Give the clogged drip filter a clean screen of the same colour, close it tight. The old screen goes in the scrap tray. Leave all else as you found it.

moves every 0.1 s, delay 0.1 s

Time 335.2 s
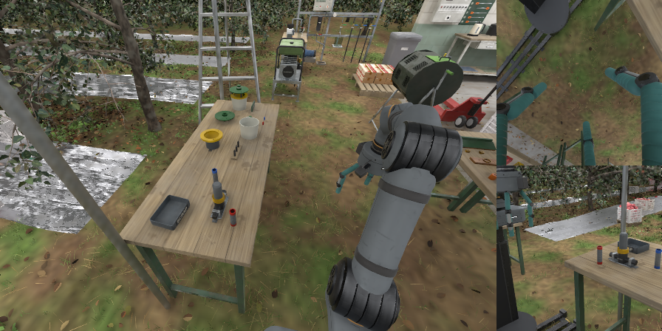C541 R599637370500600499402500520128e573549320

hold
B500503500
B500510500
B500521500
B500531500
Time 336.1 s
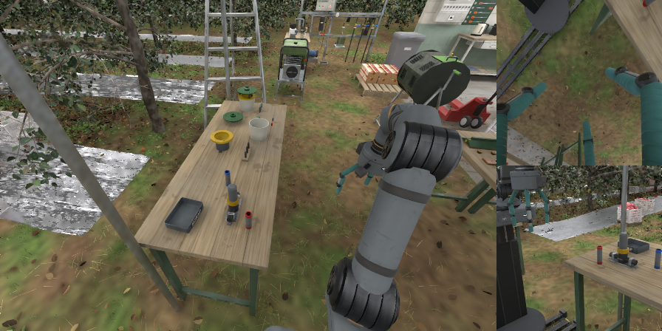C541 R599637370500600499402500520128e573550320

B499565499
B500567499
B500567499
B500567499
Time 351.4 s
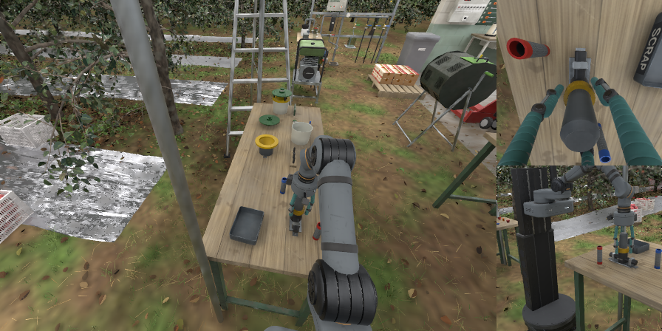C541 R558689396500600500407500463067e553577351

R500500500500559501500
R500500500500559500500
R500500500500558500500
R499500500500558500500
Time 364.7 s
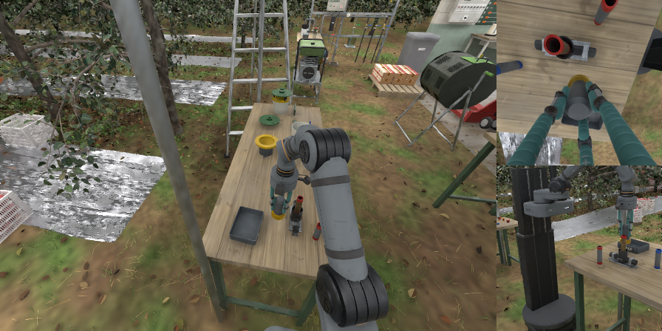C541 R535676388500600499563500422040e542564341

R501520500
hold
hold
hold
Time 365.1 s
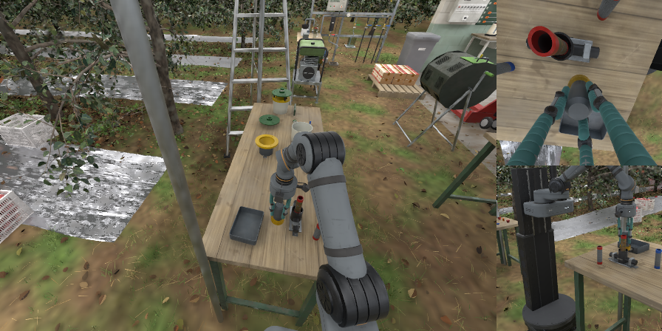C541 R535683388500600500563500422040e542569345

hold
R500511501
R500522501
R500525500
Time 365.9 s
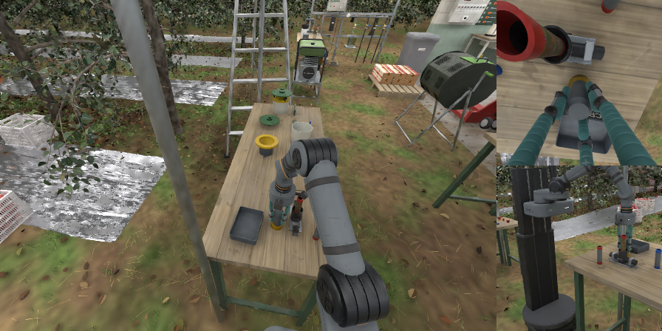C541 R535694388500600500563500422040e542575349

hold
hold
R500500500500500500510
hold
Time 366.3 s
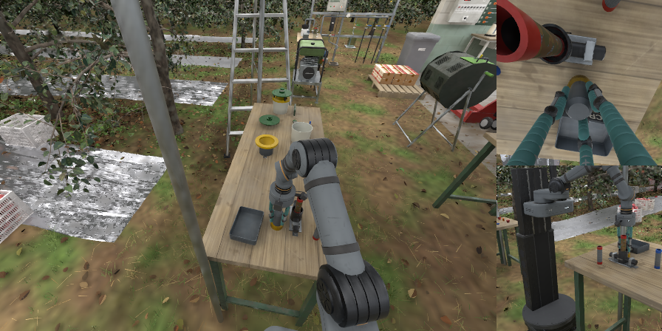C541 R535695388500600500563500422040e542576350

hold
hold
R500498500500500500506
R500484500
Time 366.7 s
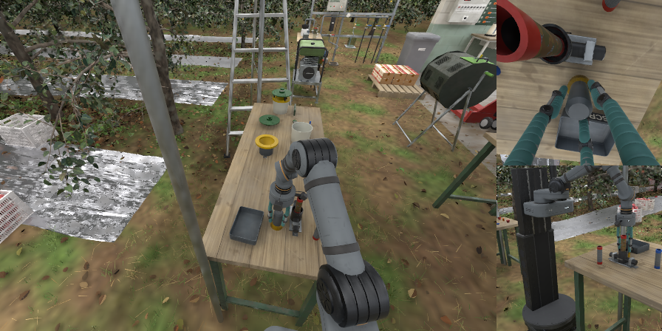C541 R535695388500600500563500422054e542576350

R500467500
R500453499
R500446499
R501443500e500473479
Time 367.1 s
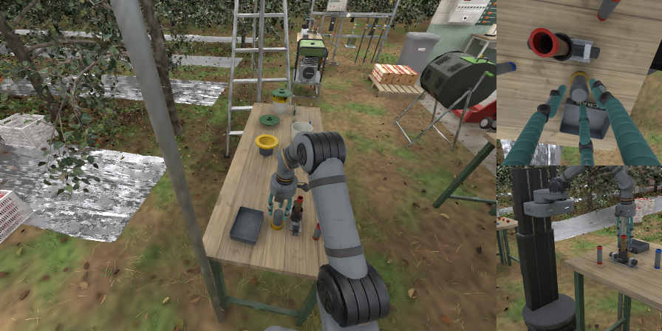C541 R535679388500600501563501422056e542568345

R506445502
R522459508
R542478514
R552496518
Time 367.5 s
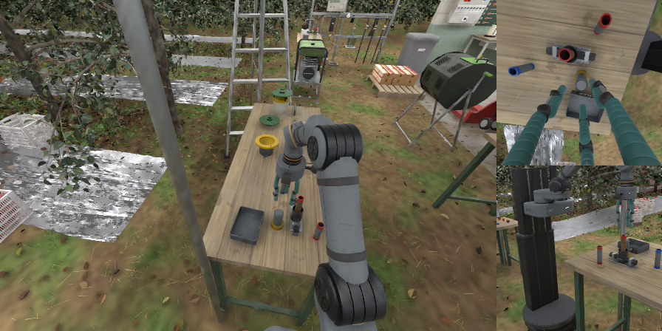C541 R544658391500600501563501422056e548559338

R549508518
R529521511
R511531504500500499466
R502531501
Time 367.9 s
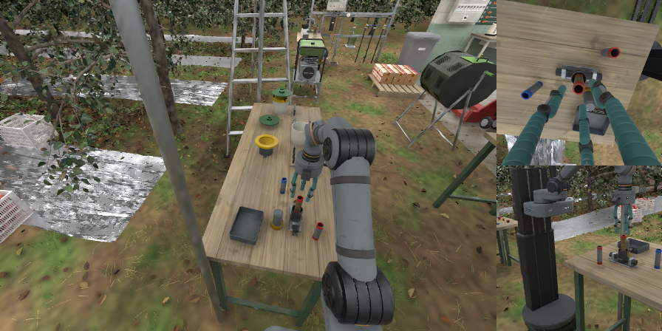C541 R558666396499600499563500422056e556566343

R500524501
R500512500501500500500
hold
hold
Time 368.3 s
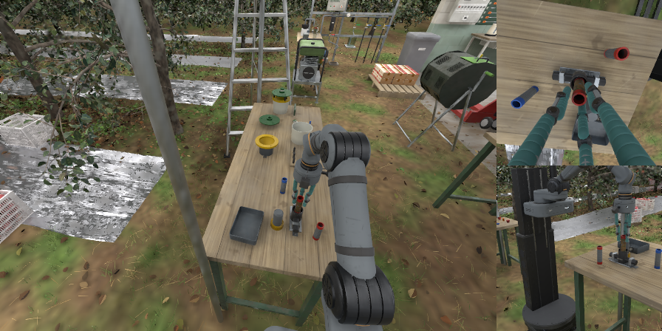C541 R558673396500600500563500422031e556569345

hold
hold
R500500500500500500494
R500500500
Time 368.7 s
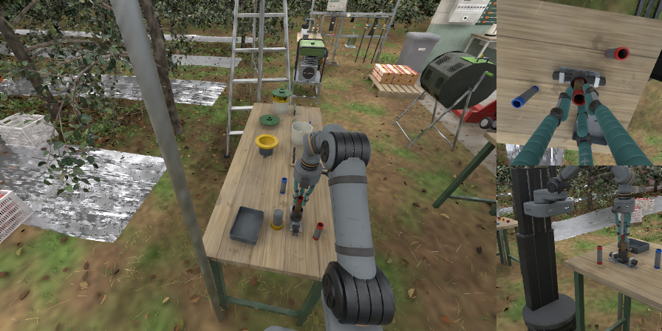C541 R558673396500600500563500422026e556568345

hold
hold
R500487500
R499473500
R493461498
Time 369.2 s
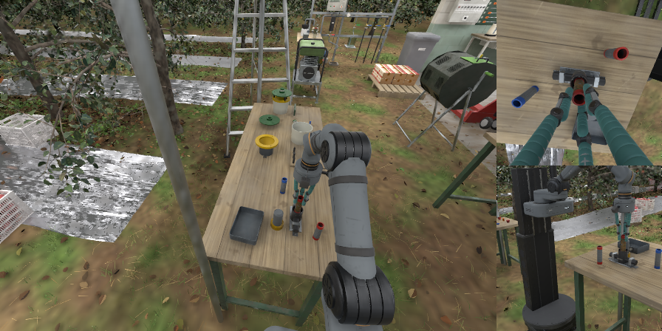C541 R558671396500600500563500422026e556567344

R483458496
R465471493
R450488490
R442498488
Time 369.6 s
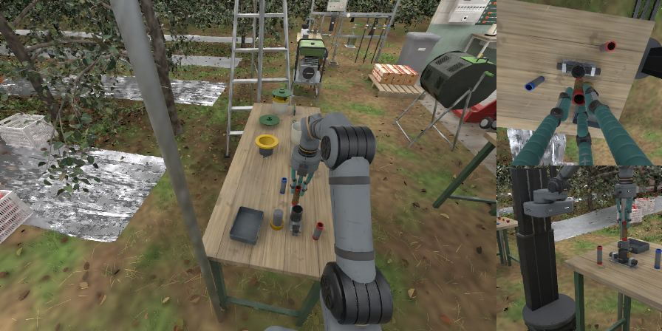C541 R550655395500600501563501422026e552561339

R441500488
R441500488
R443501488
R443503489
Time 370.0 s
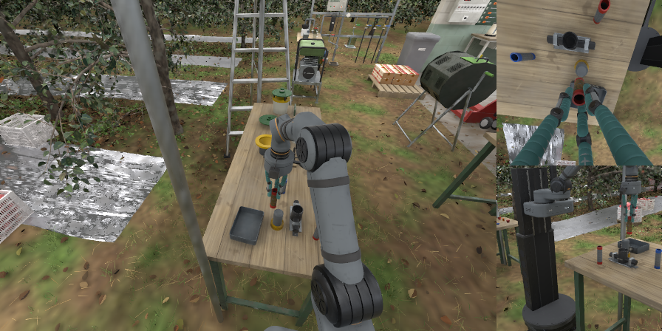C541 R522655389501600500563500422026e534559335

R445508489
R460522492
R477535496
R491539499
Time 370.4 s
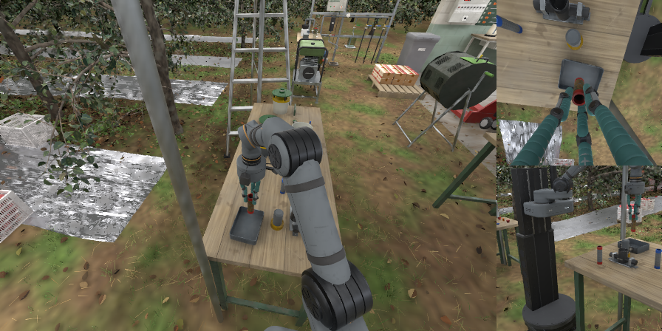C541 R503661385501600500563499422026e522563337

R498534500
R501520500
hold
hold
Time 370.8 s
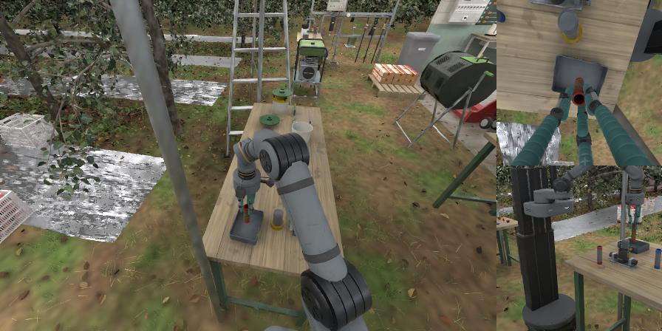C541 R501673385500600500563500422026e520567339

hold
hold
hold
R500511500
R500522500
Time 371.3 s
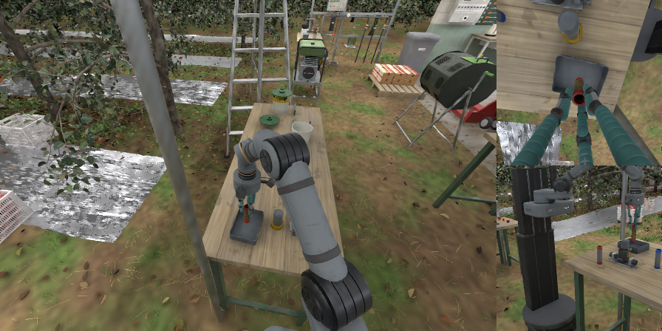C541 R501673385500600500563500422026e520568340

R500525500
R500520501
R500515500
R500512500
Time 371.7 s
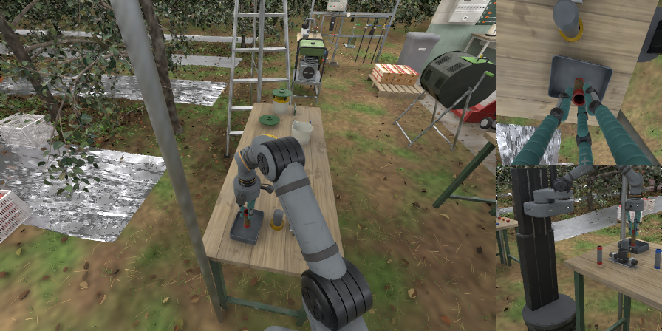C541 R501682385500600500563500422026e519572342

R500506500
hold
hold
R500500500500500500510
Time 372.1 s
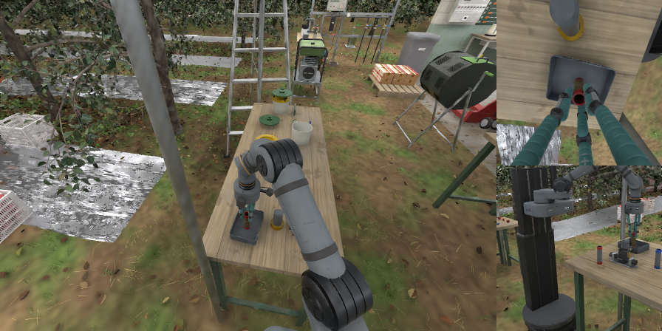C541 R501685385500600500563500422026e519573344

hold
hold
hold
R500497500500500500520
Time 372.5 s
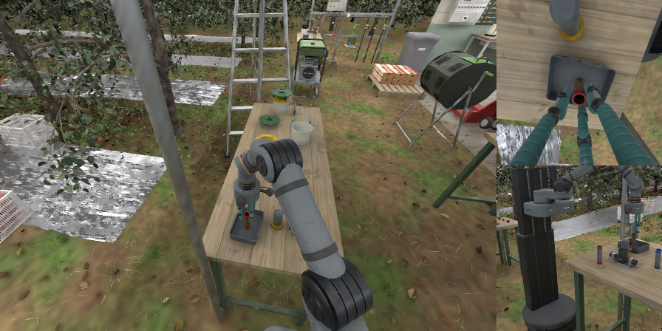C541 R501685385500600500563500422036e519573344

R500484500
R503470499
R516465496
R531469494
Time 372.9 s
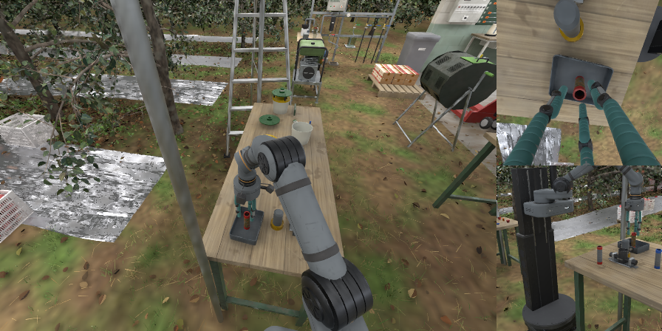C541 R501679385500600500563500422055e520569341

R546482492
R555495491
R558501490
R559500490e534489495
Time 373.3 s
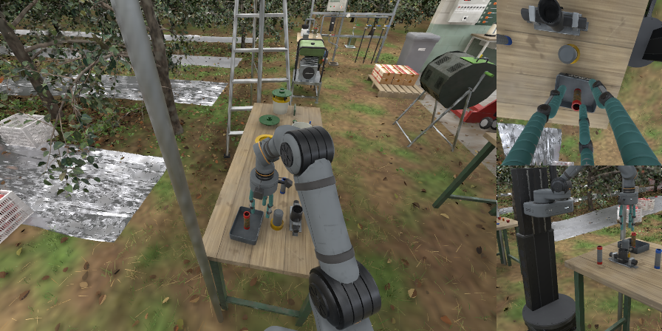C541 R519670382500600501563501422056e533560336

R557500489
R557500489
R558500490
R559500490
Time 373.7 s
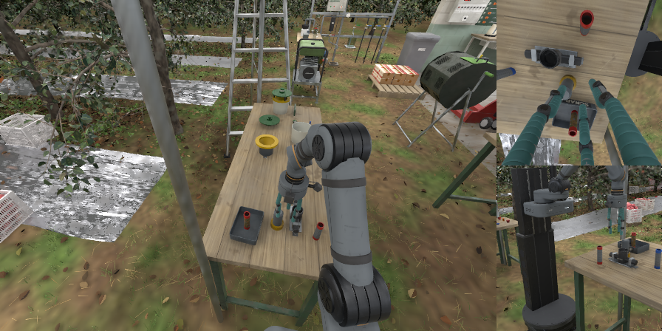C541 R547670376499600500563501423056e553555333

R555500490
R550501490
R541503493500500499500
R533504494
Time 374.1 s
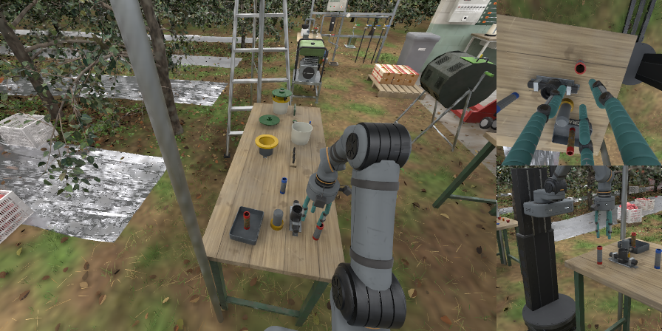C541 R567671372499600500563501423056e564555330

R518503497
R506501499
hold
R499500500
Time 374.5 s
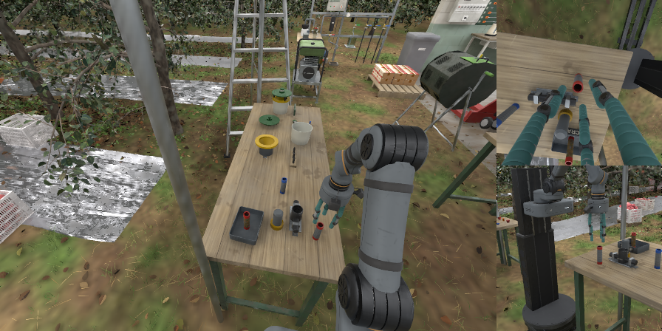C541 R576672370500600500563500423056e570555330

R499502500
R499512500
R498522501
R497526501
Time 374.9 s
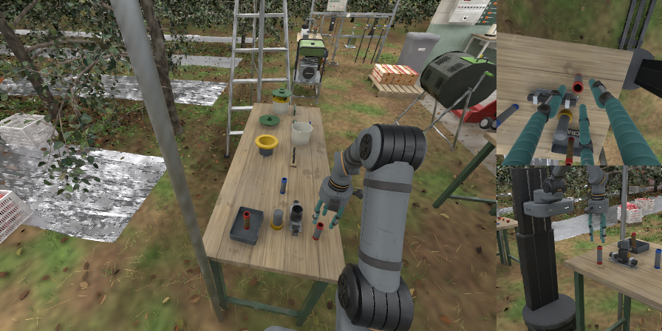C541 R576674370500600500563500422056e569556331

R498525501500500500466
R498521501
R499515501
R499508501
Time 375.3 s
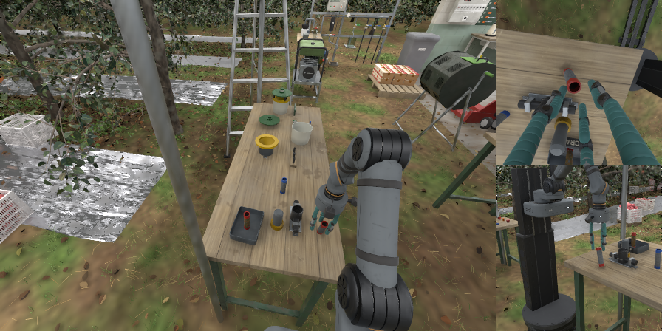C541 R575685371500600500563500423045e570563338

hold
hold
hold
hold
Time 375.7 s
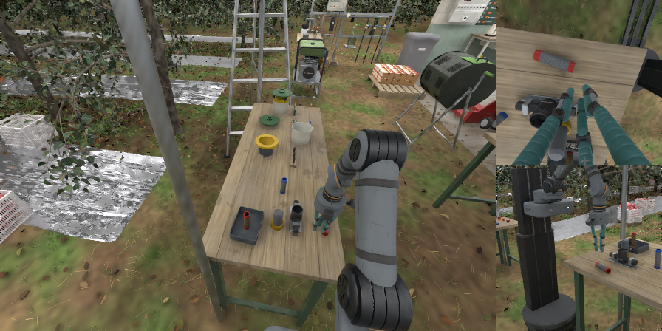C541 R575687371500600500563500423022e570563338

R503500503500525500540
R505500505500550500540
R505501506500559501540
R505501506500559501540
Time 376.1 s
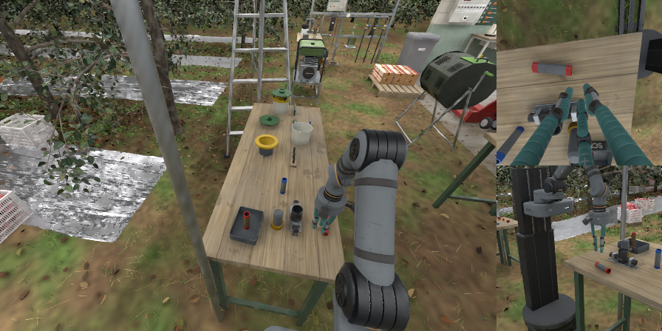C541 R576686372500600500532500405030e570564339

R506501507500560500536
R506500507500560500500
R505500507500559500500
R506501506500559501500
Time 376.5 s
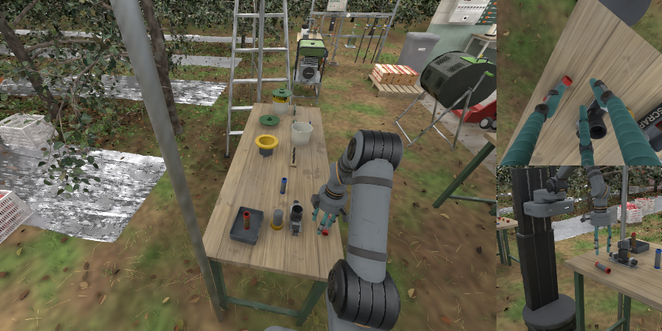C541 R578687375500600500446500416065e570565341

R506501507500560501500
R506500506500559500500
R505500507500559500500
R505501507500559500500
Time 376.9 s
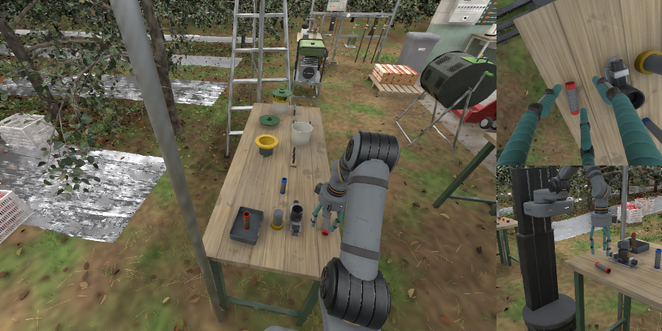C541 R581687378500600500401500489074e569567342

R506501507500559500500
R506500506500559500500
R505500506501559500500
R505500507501559500500
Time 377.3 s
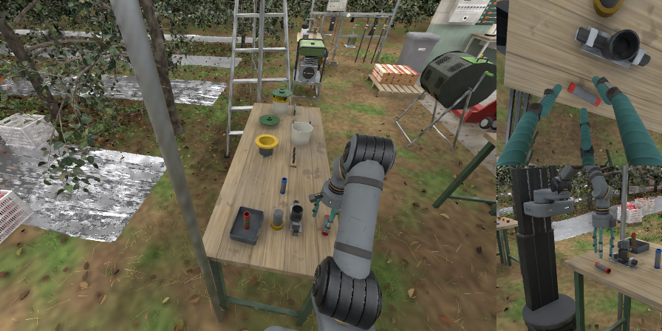C541 R584687381500600499437500578074e569571343

R505500507500559501500
R506501507500559501500
R506501507500559500500
R505501506500559500500
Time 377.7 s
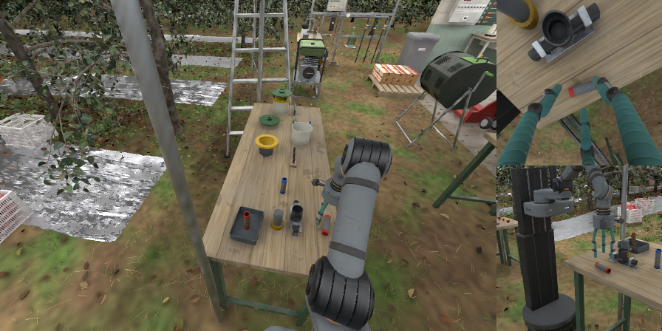C541 R586688383499600500511500599074e569573344

R505500506500559500500
R506500506500558500500
R506500507500559500500
R505501507500559500500
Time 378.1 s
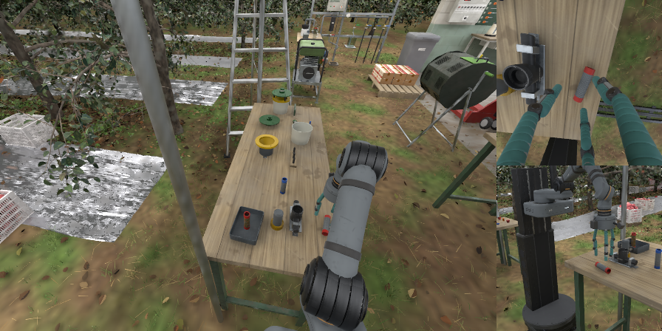C541 R589688386500600500589500545074e569578345

R505501507500559500500
R505500506500555500500
R503500504500535500500
hold
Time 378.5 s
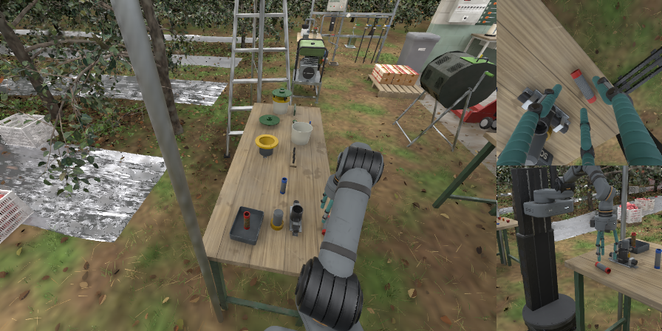C541 R591688389500600500596500471074e569581345

hold
R500500500500500500500
hold
R501502500
R500513500
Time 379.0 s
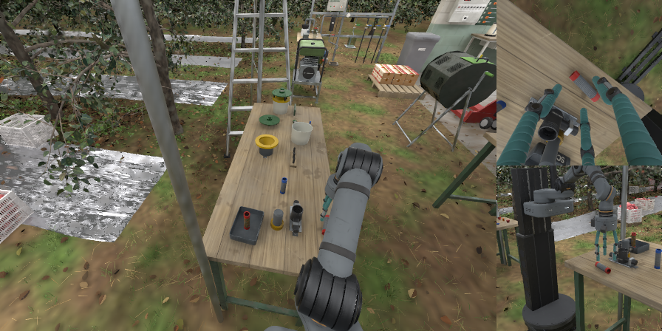C541 R591688389500600500592500461074e569581346

R500524500
R500529500
R500527500
R500521500
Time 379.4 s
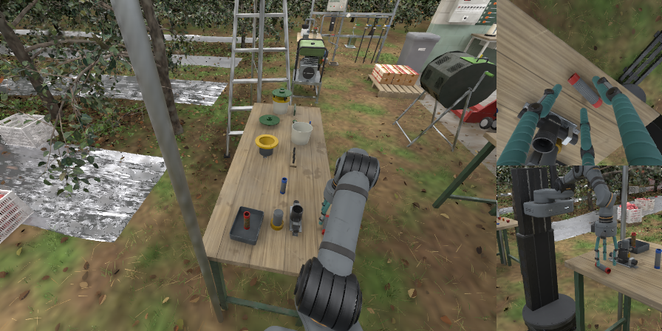C541 R591696389500600499592500461074e570587347

R500515500
R500508500
hold
hold
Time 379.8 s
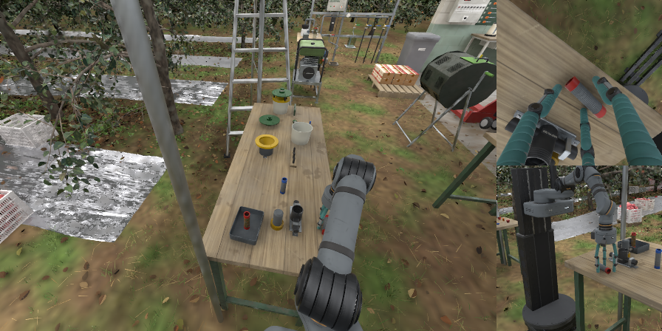C541 R591703389500600499592500461074e571592349

R499500500501500500462
hold
hold
hold
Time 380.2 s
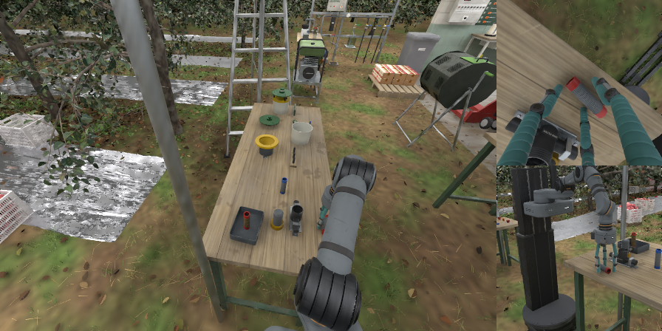C541 R590703389500600501592501461063e570591349

hold
hold
hold
hold
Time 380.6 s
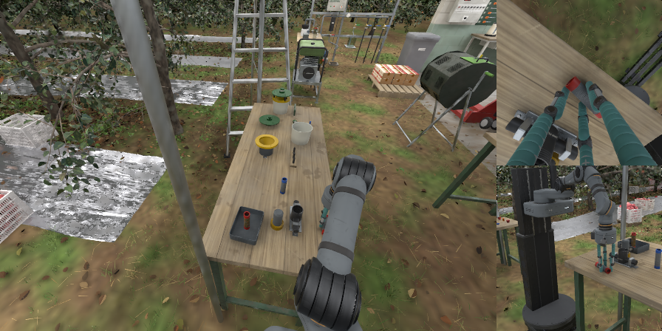C541 R590703389500600501592500461040e570591349

R500500500500500500493
R500500500500500500504
hold
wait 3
R500493500
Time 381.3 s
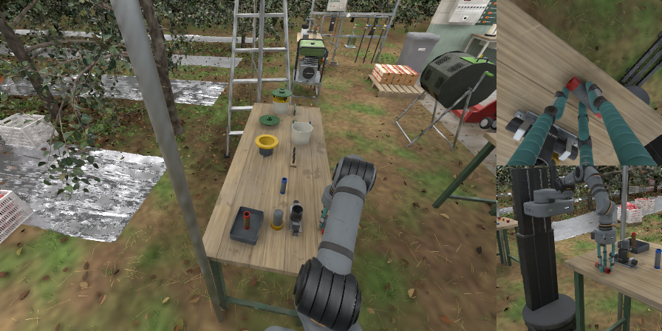C541 R590703389500600501592500461040e570591349

R500486500500499500500
R500478499499496500500
R500474499499491500500
R500471500500486500500
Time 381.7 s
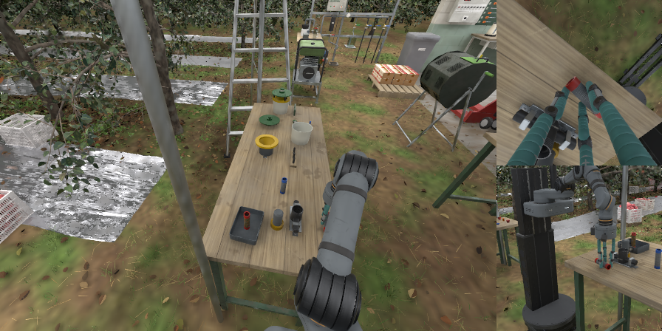C541 R591695389500600500594500467040e569585347

R499470500500482500500
R497470500500478500500
R495472500501476500500
R493476501507474500500
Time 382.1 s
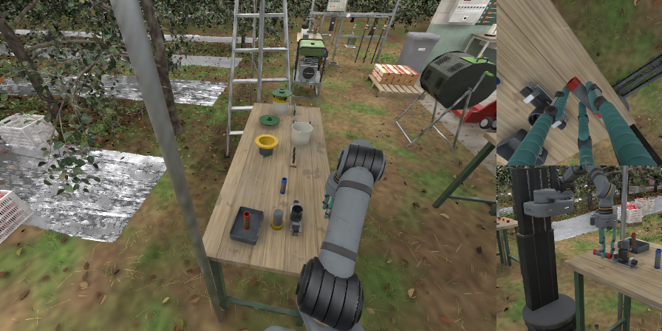C541 R590682389500600501600500498040e568576344

R491480502513473501500
R488483502517472504500e499478476
R487485503518472507500
R486487503520473509500
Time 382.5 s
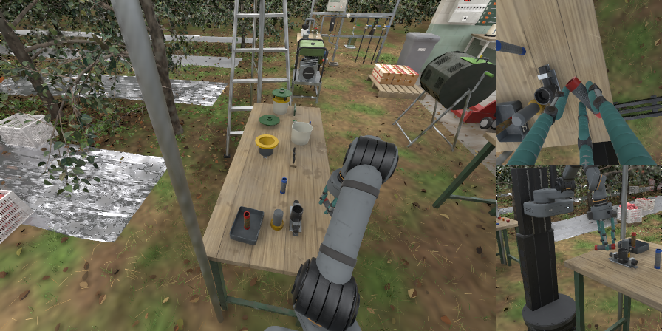C541 R584674391490597523592500539040e568566334

R485490503520475511500
R483491503520477515500
R480492504521477518500
R479494504521479521500
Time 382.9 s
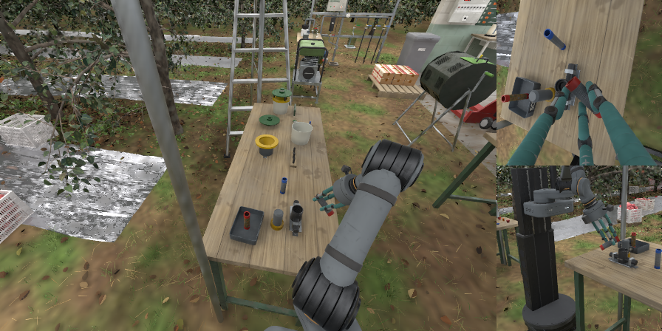C541 R578671391465585540576501566040e574566330

R479495503520483522500
R478496503519489523500
R478497502518494523500
R478498502517498523500
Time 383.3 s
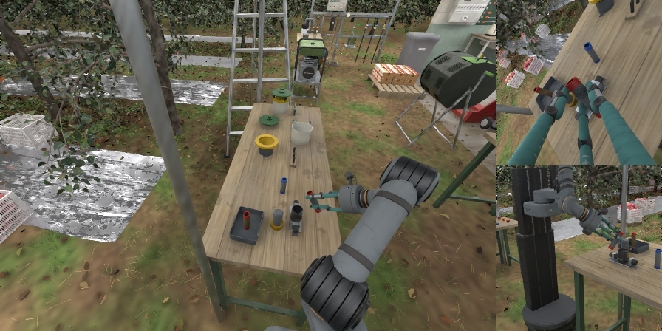C541 R568669393433555550560500580040e590578332

R480499502515500522500
R484499502514500520500
R489499501513500518500
R492499500511500516500
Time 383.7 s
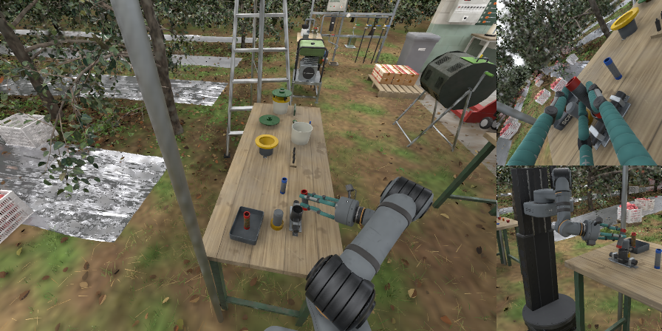C541 R560668394421520558559500581040e599597334

R492499500509500513500
R494500500506500508500
hold
hold
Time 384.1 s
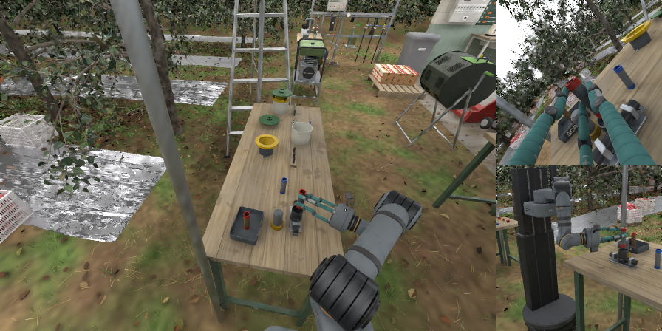C541 R558668394419500559559500581040e602613336

hold
R498503500
R496507501
R496510501
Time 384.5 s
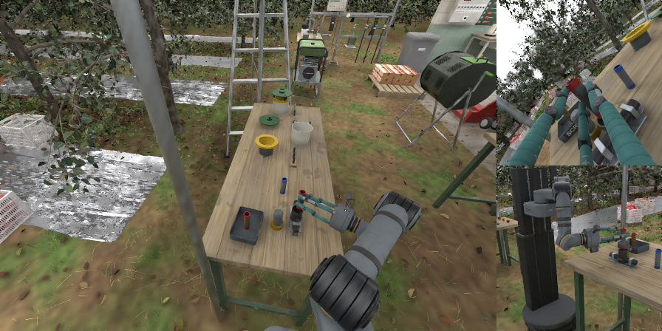C541 R557668394419500559559500581040e602613336

R498510500
R499510500
R500510500
R500510500
